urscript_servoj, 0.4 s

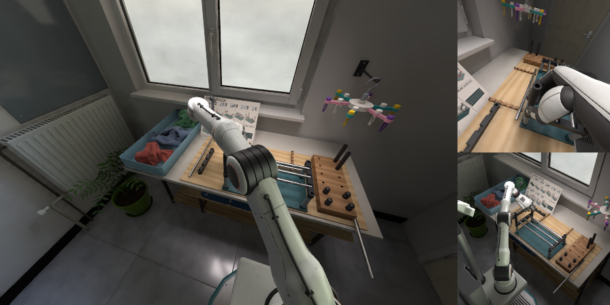R joints -44 48 52 -82 119 105, 682 340 199, 40 -5 -92, -4 -100 4, 12, tips 21 49 176, 34 82 178, 9 83 178, -14 61 79, -31 60 72. Torso joints 458. Base. Camera 21 183 730, 70 21 -68, 29 -96 0
servoj([-0.7668, 0.8346, 0.9075, -1.4367, 2.0710, 1.8355])
rq_move(233)
set_thumb([0.021, 0.049, 0.176])
set_index([0.034, 0.082, 0.178])
set_middle([0.009, 0.083, 0.178])
set_ring([-0.014, 0.061, 0.079])
set_little([-0.031, 0.060, 0.072])
set_torso([0.458])
set_base([0.000, 0.000, 0.0000])

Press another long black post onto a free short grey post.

servoj([-0.7670, 0.8510, 0.9304, -1.4113, 2.0292, 1.8837])
rq_move(255)
set_thumb([0.024, 0.075, 0.167])
set_index([0.031, 0.068, 0.173])
set_middle([0.008, 0.068, 0.171])
set_ring([-0.015, 0.061, 0.080])
set_base([0.000, 0.000, 0.0004])
